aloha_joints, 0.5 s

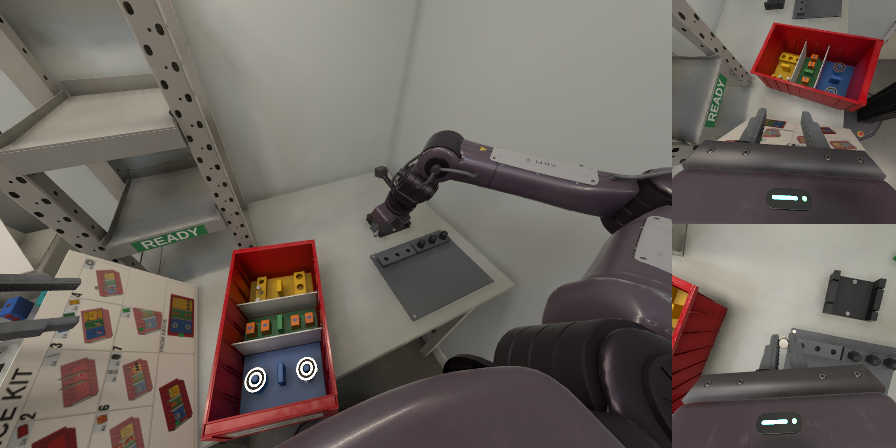R joints 108 79 -108 116 -67 -6 -69, 493 -329 180, 37 10 -92, 26 -97 0, 13. L joints 97 88 -72 119 -77 35 -137, 423 258 335, 22 -60 -77, -97 -7 -23, 50. Torso joints 788. Base. Head -24 45. Camera 129 -33 646, 64 -29 -71, -41 -91 0
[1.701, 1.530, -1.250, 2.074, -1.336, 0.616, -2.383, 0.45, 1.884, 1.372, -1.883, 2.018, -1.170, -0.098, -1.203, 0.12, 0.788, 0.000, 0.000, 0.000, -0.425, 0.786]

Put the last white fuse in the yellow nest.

[1.703, 1.532, -1.249, 2.076, -1.336, 0.618, -2.383, 0.45, 1.900, 0.944, -1.865, 2.031, -1.188, -0.132, -0.763, 0.00, 0.788, 0.000, 0.000, 0.000, -0.422, 0.786]
